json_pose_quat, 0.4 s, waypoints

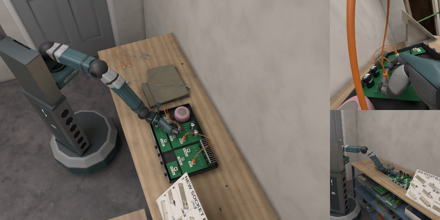R 180 -811 46, 64 -67 -38, -69 -72 11, 3, tips 18 34 105, 18 58 108, 6 46 62. Base. Camera -529 -1149 1410, 47 30 -83, 54 -84 0
{"arm": {"position": [0.180, -0.811, 0.046], "rotation": [0.249, 0.782, -0.280, 0.499], "gripper": 0.003, "thumb": [0.018, 0.034, 0.105], "index": [0.018, 0.058, 0.108], "middle": [0.006, 0.046, 0.062]}, "base": [0.000, 0.000, 0.000]}

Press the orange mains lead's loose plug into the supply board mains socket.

{"arm": {"position": [0.180, -0.812, 0.042], "rotation": [0.251, 0.783, -0.278, 0.496], "gripper": 0.000, "thumb": [0.021, 0.058, 0.092], "index": [0.025, 0.032, 0.085]}}
